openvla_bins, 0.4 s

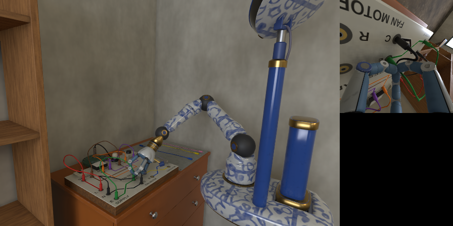R -176 297 958, -54 75 -38, -46 -64 -62, 1, tips 0 -7 129, 8 4 133, -8 4 133. Base. Camera 1439, 4 -98 -18

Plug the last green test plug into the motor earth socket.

136 114 133 128 128 128 33 128 117 134 146 139 137 110 138 137 128 128 128
